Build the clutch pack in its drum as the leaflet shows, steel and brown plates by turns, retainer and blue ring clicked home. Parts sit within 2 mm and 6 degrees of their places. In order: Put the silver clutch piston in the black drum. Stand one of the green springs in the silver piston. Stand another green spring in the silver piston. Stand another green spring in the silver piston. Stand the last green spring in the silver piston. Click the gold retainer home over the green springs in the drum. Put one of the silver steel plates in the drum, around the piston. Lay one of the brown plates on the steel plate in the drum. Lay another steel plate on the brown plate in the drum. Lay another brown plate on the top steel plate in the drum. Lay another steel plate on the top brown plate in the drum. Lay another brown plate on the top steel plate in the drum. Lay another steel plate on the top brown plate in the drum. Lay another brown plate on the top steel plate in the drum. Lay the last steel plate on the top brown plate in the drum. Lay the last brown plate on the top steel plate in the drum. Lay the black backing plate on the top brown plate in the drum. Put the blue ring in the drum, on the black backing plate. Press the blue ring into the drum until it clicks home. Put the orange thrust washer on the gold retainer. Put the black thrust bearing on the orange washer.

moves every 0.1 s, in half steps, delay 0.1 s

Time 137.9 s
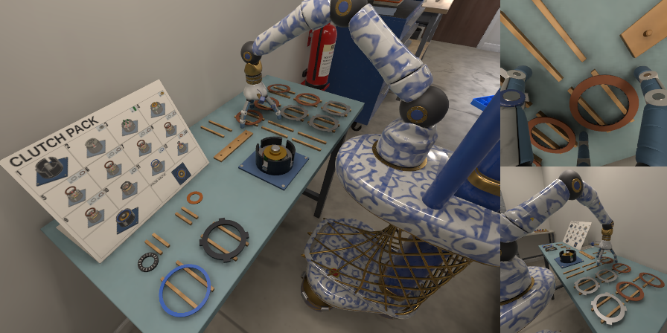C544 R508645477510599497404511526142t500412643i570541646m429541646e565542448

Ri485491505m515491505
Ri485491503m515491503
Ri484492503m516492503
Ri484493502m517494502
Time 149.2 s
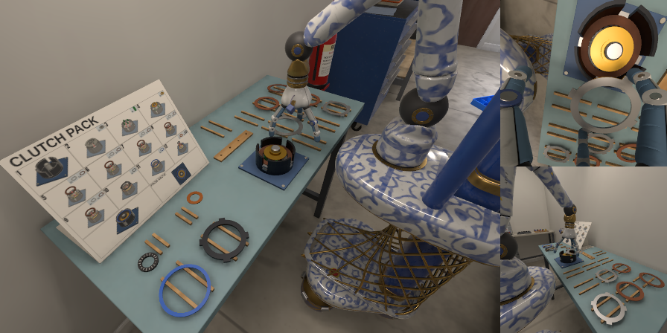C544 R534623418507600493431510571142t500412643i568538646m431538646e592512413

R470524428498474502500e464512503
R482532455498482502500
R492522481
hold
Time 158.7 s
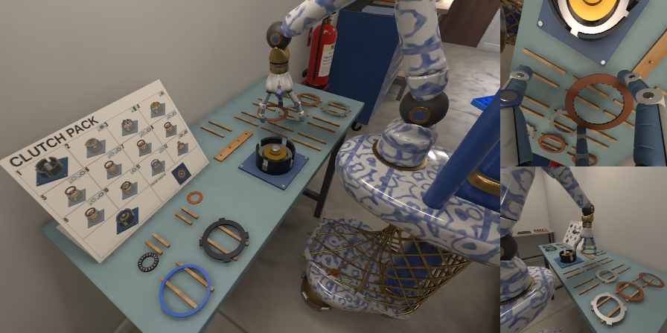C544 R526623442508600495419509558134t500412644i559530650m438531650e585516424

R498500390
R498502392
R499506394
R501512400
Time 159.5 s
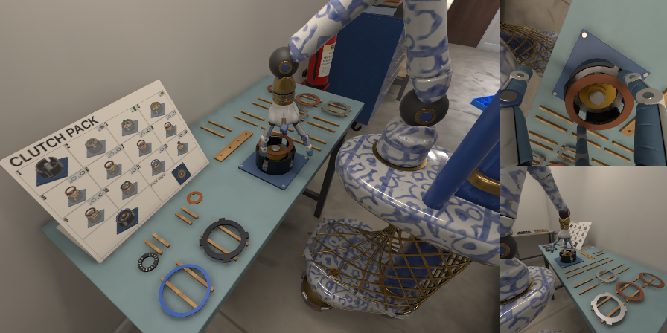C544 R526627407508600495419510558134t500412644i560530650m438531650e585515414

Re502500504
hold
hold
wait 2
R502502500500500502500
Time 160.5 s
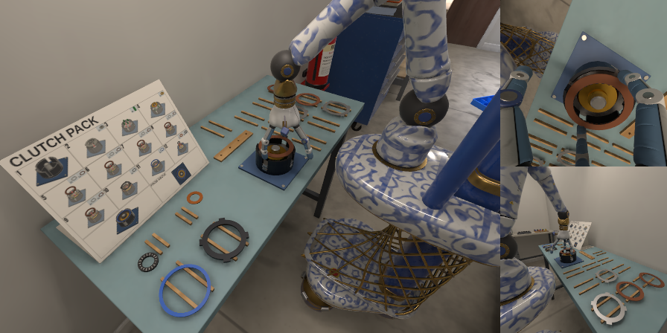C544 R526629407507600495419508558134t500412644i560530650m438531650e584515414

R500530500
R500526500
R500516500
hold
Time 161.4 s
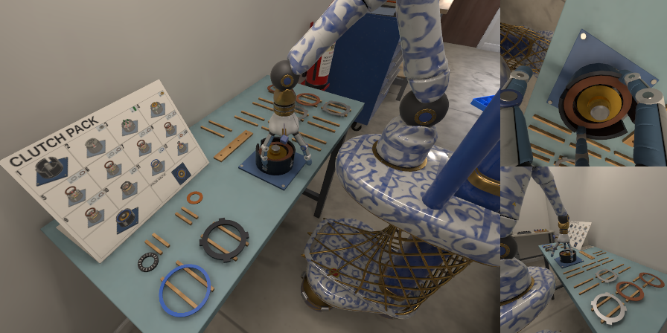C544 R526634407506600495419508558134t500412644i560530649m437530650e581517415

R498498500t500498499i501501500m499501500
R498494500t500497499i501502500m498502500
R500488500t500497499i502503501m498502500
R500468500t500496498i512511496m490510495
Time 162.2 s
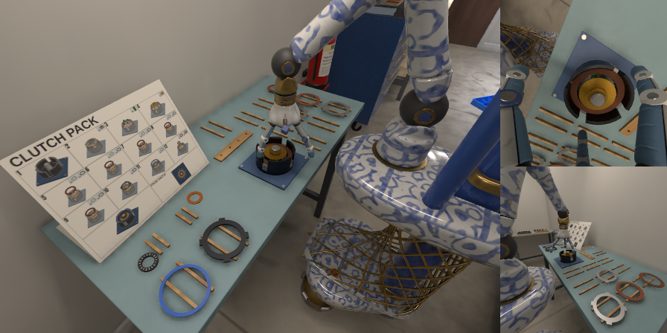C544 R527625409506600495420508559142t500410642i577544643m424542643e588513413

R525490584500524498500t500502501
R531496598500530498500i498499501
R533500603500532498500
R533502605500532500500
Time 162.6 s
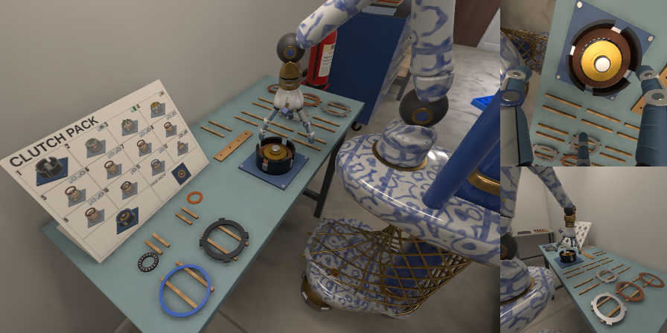C544 R532623426506600493432509573142t500412643i576544643m424543643e592513417

R533506605500532500500
R533510605500532498500
R533512605500532498500
R533516605502532500500
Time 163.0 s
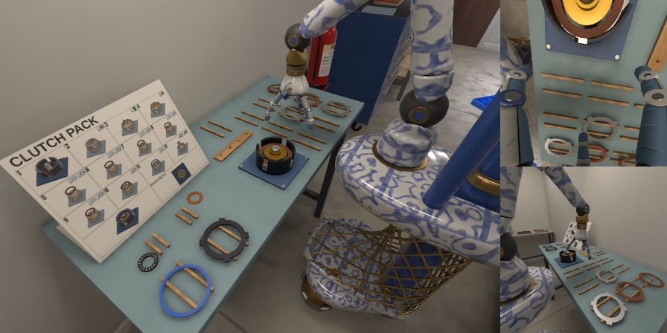C544 R539625449505599491451510587142t500412643i576544644m424543643e593514424

R533522603502532500500
R531532596500532500500
R528540588500530500500
R520544565502524500500
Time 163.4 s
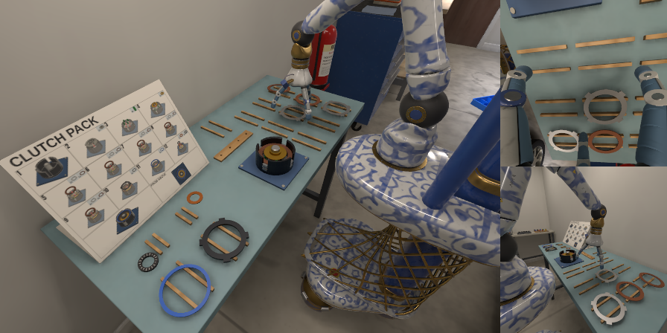C544 R546630470502599489473511596142t500412643i576544644m424543643e590518434

R511542537502518500500
R505526514
R502508504502502500500
hold
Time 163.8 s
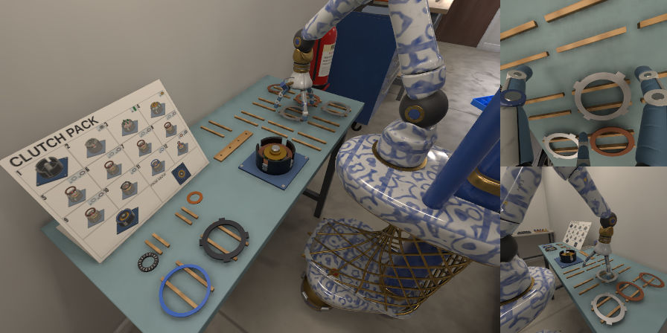C544 R548637477501599489484511598142t500412643i576544644m424543643e587521439

hold
hold
R500510498
R502520498
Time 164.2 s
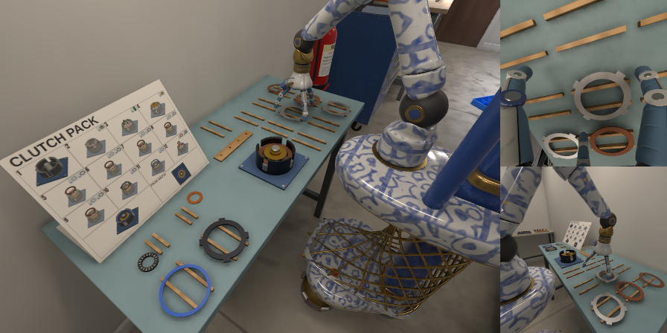C544 R548638477501599490484510598142t500412643i576544644m424543643e587521439

R502530498
R502534500
R502528500
R500520500
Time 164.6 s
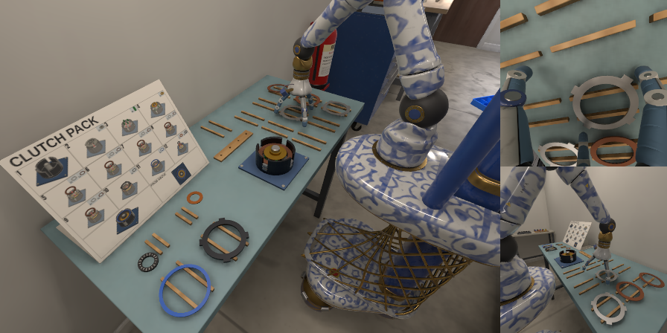C544 R548644477502599490484510598142t500412643i576544644m424543643e585524441

hold
hold
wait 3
Ri490494503m510495504
hold
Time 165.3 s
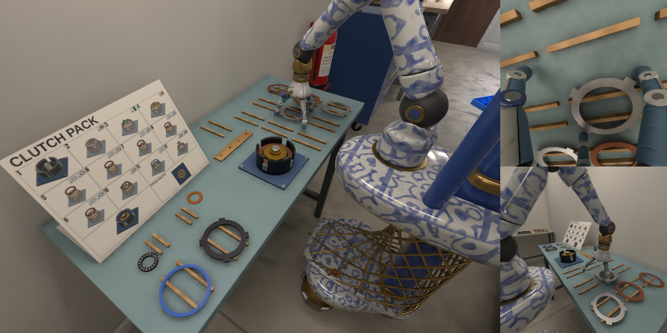C544 R548645477501599490484510598142t500412643i576544644m424543643e584524442

hold
Ri495497502m506497502
Ri493497502m509496502
Ri490497503m511496502
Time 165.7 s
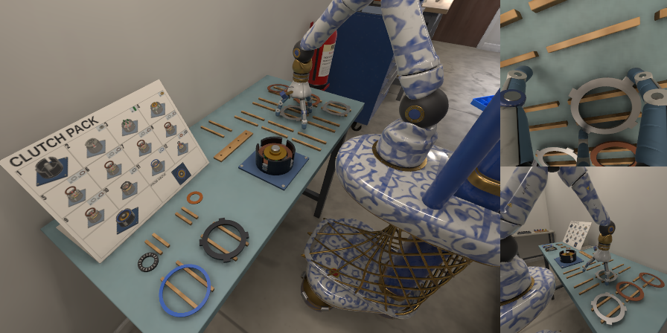C544 R548645477501599490484510598142t500412644i569539646m430539646e584524442

Ri487497503m513497502
Ri485498504m515498502
Ri482498504m516499503
hold
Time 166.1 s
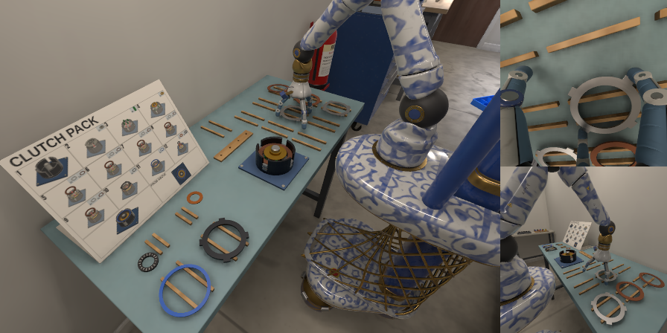C544 R548645477501599490484510598142t500412644i569538646m432538645e584524442

R500500500
hold
R500496498500500498500
R499474494500498498500
R495448484500494500500
R488436455500486500500
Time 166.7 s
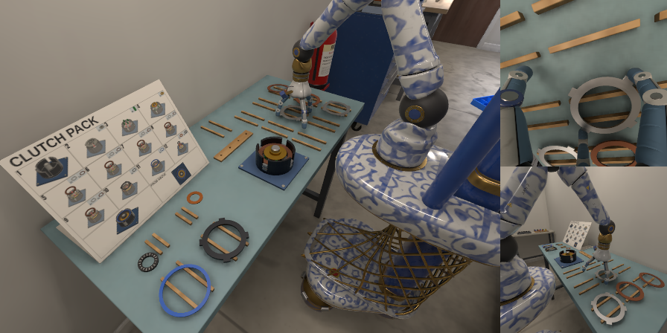C544 R548642476502599490483511598142t500412644i569538646m432538645e586522439

R480436428500476500500
R472444408500470500500
R469454398500468500500
R469466394498468500500
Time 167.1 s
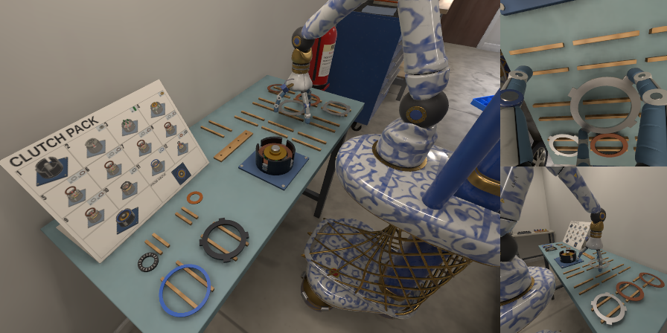C544 R544629460503600491465509593142t500412644i569539646m432538645e591515426

R469472394498466500500
R468476392498466500500
R468480390498468500500
R468488388498468500500
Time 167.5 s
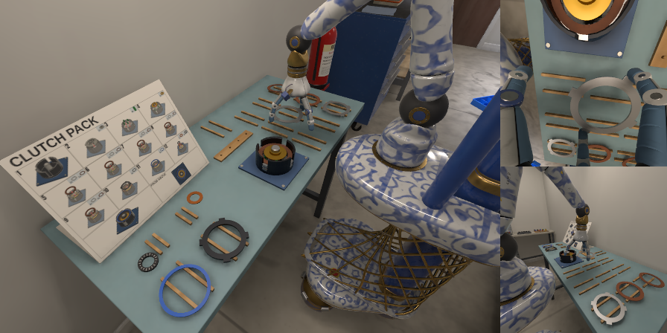C544 R537624437505600492444510582142t500412644i569539646m432538645e594512418

R468494390498468502500
R469502394498468502500
R471510400498468500500
R477522424498474500500
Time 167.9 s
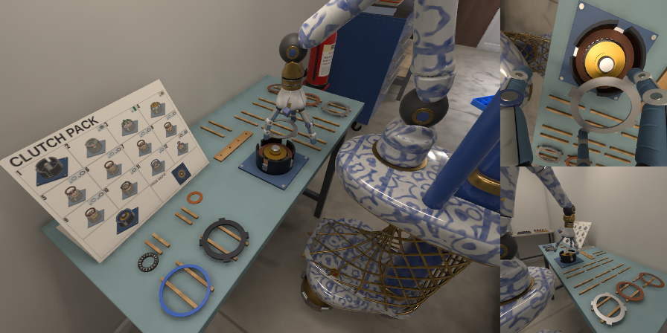C544 R531623415507600494426509566142t500412644i569539646m432538645e590513413

R485530449498482502500
R494520476498490502500
hold
R500500500
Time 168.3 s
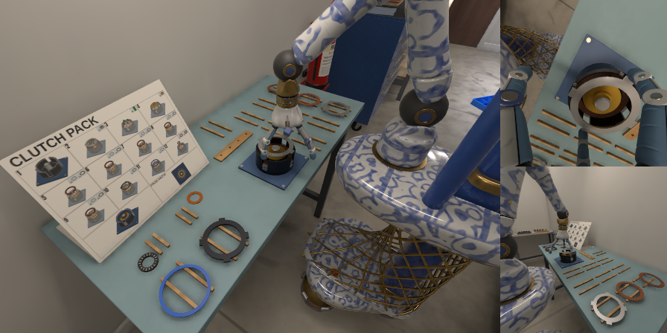C544 R528628405507600494418510557142t500412644i569539646m432538645e586514413

hold
hold
hold
hold
R500500502500502500500
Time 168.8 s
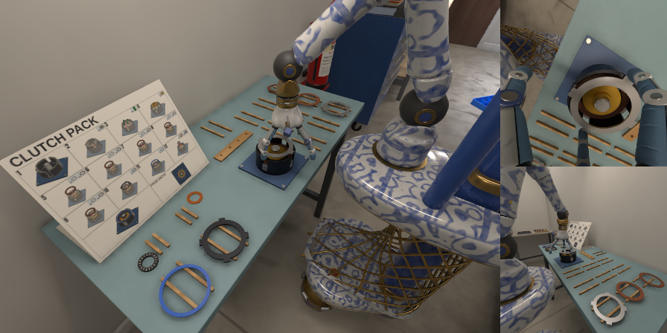C544 R528628405507600493418510557142t500412644i569539646m432538645e586514413

R502504502
R502508502
R502514500
R500526500
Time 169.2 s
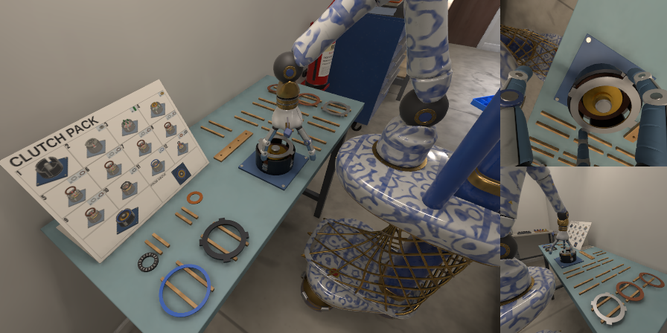C544 R528630406507600493419510558142t500412644i569539646m432538645e585515413

R500536500
R500532500
R500520500e487506511
R500508500
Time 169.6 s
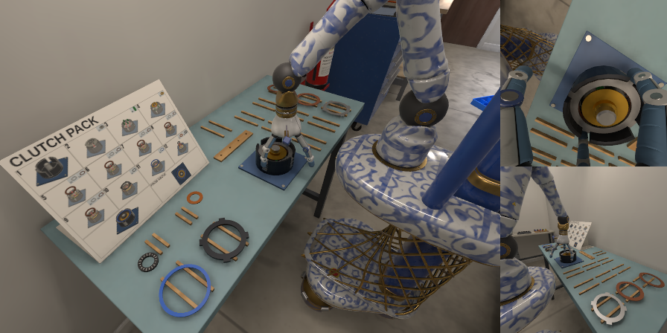C544 R528636406507600493419510558142t500412644i569539646m432538645e581517415

hold
hold
Ri498500500m502500501
R500502500i499500500m501500500
Ri500501500m500501500
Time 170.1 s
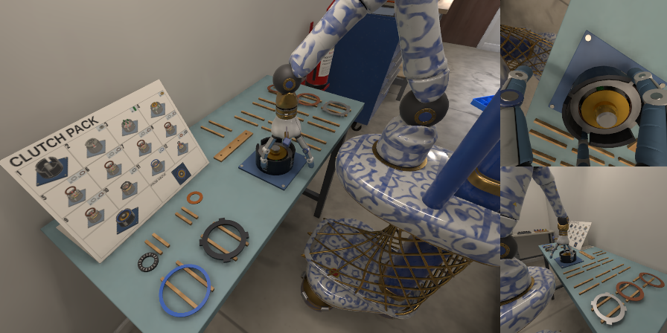C544 R528637406507600494419509558142t500412644i570539645m431539645e581517415

R500498500t500498499i500500501m500501500
R500494500t500497499i501501501m499501501
R500486500t500497498i501501500m499501500
R500466500t500496497i505503498m495503499
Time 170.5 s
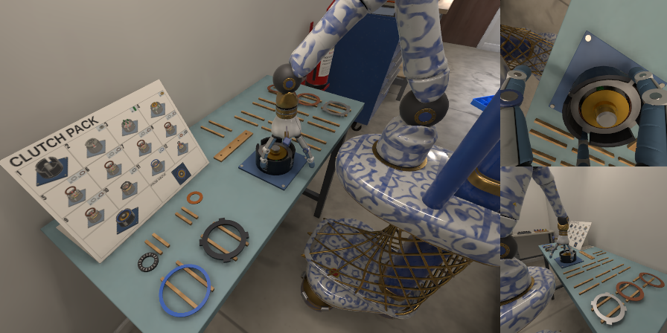C544 R528635406507600493419510558142t500410642i571540646m429540645e581516415

R502448502t500498498i506504497m494504497
R505448512t500502501i504503498m495504498
R512458527i502502499m498502499
R523472554t500504502
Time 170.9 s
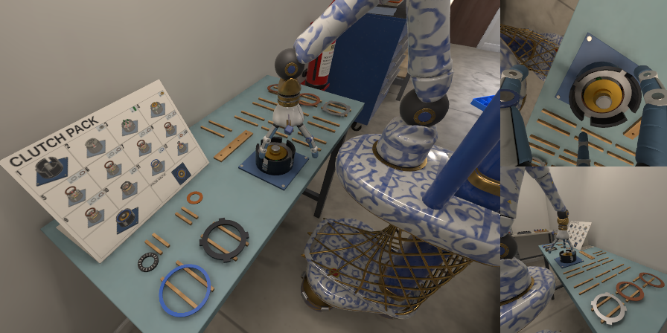C544 R530625408507600493419509558142t500410642i576543644m423544643e589513413

R535484579
R543492597t500501501
R545496604
R545500604502500498500
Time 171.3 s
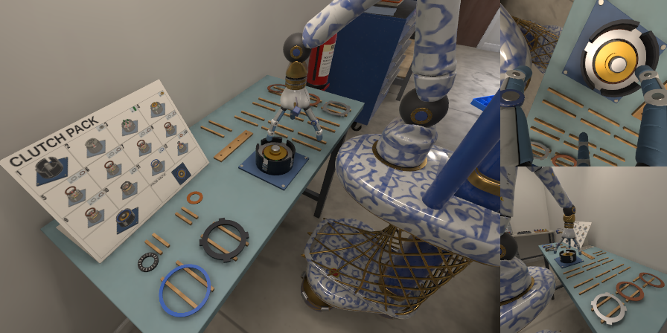C544 R538623427507600493419510558142t500412643i576544643m423544643e596511416

R545502604
R546504606
R548506606
R548508606
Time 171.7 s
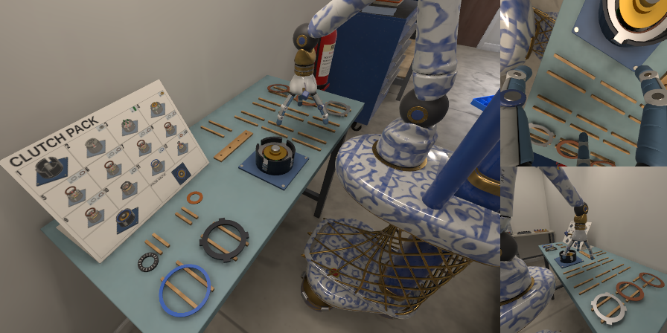C544 R548624449507599493419510558142t500412643i576544643m424544643e598512421

R546508606
R546510606
R547512604
R547512604504500498500
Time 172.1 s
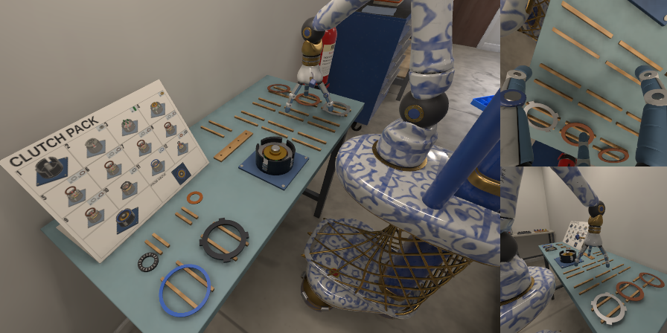C544 R557626472507599493419510558142t500412643i576544643m424544643e597514430

R545514604
R545516602
R545518602
R543522601
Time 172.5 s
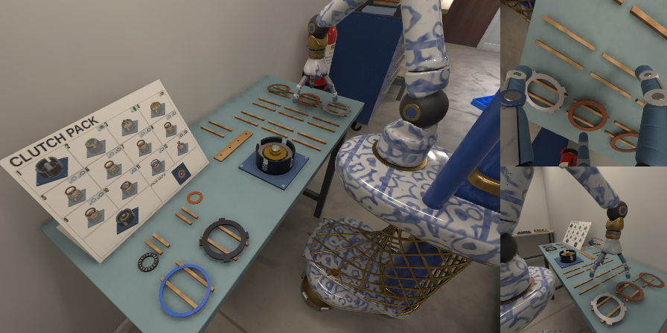C544 R567629494508599493419510558142t500412643i576544643m424544643e596519442

R540528595
R530532572
R520532548
R508520523
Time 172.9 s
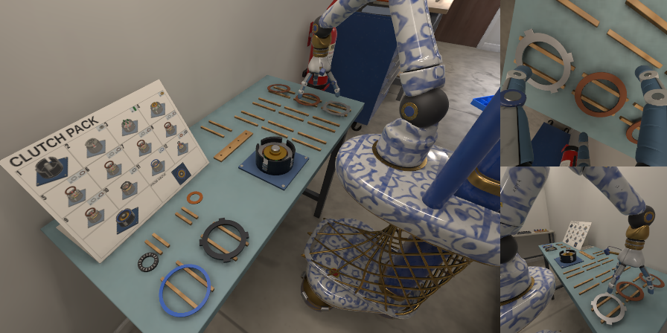C544 R574635509508599493419511558142t500412643i576544643m424544643e595526453

R503506508
hold
R500500500
hold
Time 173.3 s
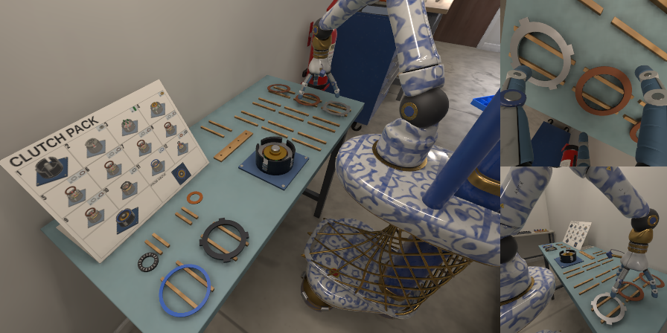C544 R574636511508599494419510558142t500412643i576544643m424544643e595527454

hold
hold
R495502492
R493508487500498498500
R493514491
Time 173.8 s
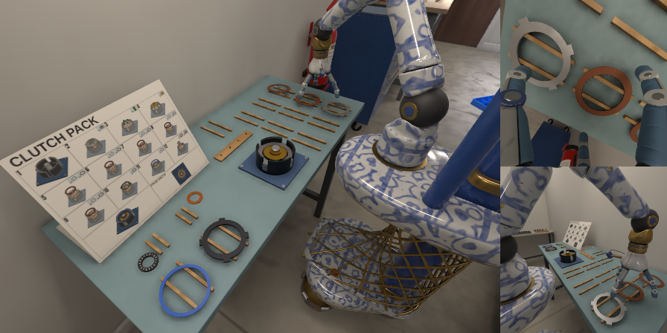C544 R574637510508599494419510558142t500412643i576544643m424544643e595527453

R498520496
R500526500
R500530500
R500526500
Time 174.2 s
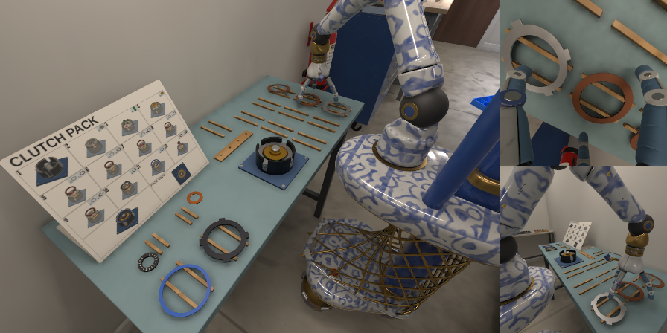C544 R573642509509599494419511557142t500412643i576544643m424544643e593529456

R500518500
hold
hold
hold
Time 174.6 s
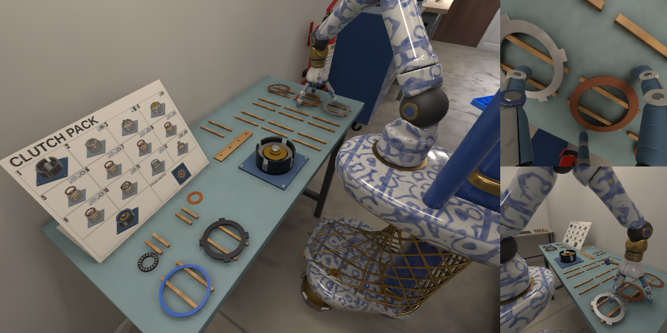C544 R573645509509599494419511557142t500412643i576544643m424544643e593530457

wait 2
Ri494497502m508496503
Ri485492506m515492506
Ri485492506m515492506
Ri485491505m515491505
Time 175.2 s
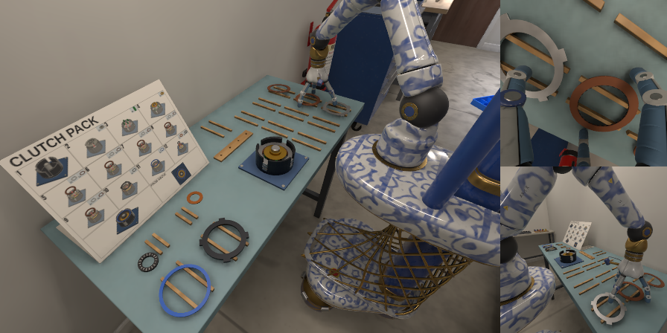C544 R573645509509599494419511557142t500412643i565538648m435538648e593530457

Ri485491504m515491504
Ri485491503m515491503
Ri484493503m516493503
Ri484497502m516497502
